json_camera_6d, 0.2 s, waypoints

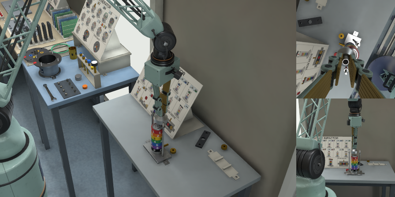R 55 44 1503, 1 79 62, -70 44 -56, 17. Camera 2047, 0 -79 -61
{"arm": {"position": [0.055, 0.044, 1.503], "rotation": [0.711, 0.432, -0.555, -0.703, 0.444, -0.555], "gripper": 0.017}}

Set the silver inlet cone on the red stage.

{"arm": {"position": [0.042, 0.058, 1.501], "rotation": [0.712, 0.428, -0.557, -0.702, 0.434, -0.564], "gripper": 0.011}}
